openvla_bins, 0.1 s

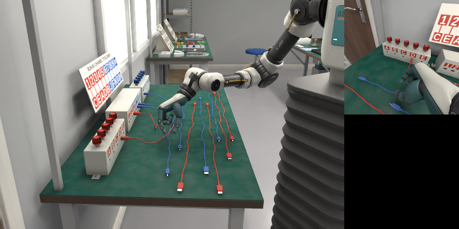R -10 55 1091, 1 98 -20, -100 1 0, 10, tips 15 29 124, 15 64 125, 6 44 74, -10 40 66, -21 39 59. Base. Camera 507, -1 -94 -35

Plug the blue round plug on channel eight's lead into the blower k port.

128 128 128 128 128 128 27 128 128 128 128 128 128 128 128 128 128 128 128 128 128 128 137 144 128
